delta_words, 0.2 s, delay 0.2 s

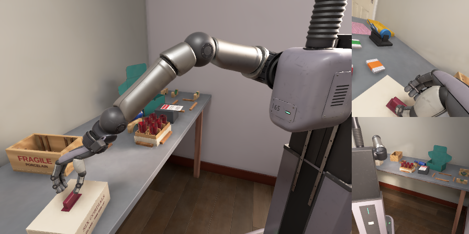R -267 354 384, -8 91 -40, -100 -6 5, 27, tips 13 20 104, 18 59 105, 3 59 105, -10 60 102. Base. Camera 468, 0 39 92, 100 0 0

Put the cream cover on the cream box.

R left 2 down 29 away 1 tipaway 0 close 14t500507500i500491500m500492500r500492500 B500500500
